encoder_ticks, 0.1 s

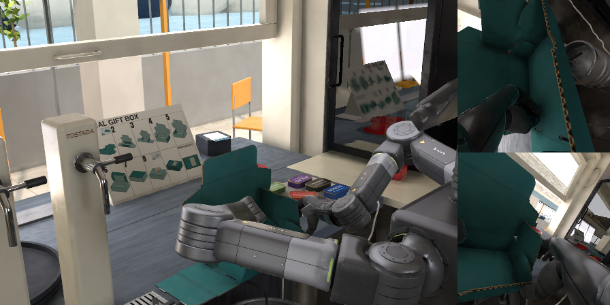R joints 100 26 -113 126 28 -107 136, 470 -109 84, 54 -3 -84, 73 -47 49, 67, tips 15 6 125, 21 87 125, 4 87 126, -13 88 122, -27 89 109. L joints 98 31 -112 97 51 -44 22, 570 88 20, 41 30 -86, -55 83 3, 0, tips 12 -40 124, 21 -52 124, 5 -52 124, -10 -43 56, -22 -41 51. Torso joints 376. Base. Camera -378 931 729, 70 -64 -31, -68 -73 -2
3183,2338,760,3485,2369,830,3591,67,15,6,125,21,87,125,4,87,126,-13,88,122,-27,89,109,3168,2397,773,3152,2631,1546,2297,0,12,-40,124,21,-52,124,5,-52,124,-10,-43,56,-22,-41,51,376,0,0,2048

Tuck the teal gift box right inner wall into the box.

3162,2278,745,3444,2342,749,3624,67,15,6,124,21,87,124,4,87,126,-13,88,122,-27,90,109,3160,2395,768,3146,2634,1552,2294,0,19,-69,111,20,-41,120,5,-40,119,-10,-43,56,-22,-41,51,376,0,0,2048
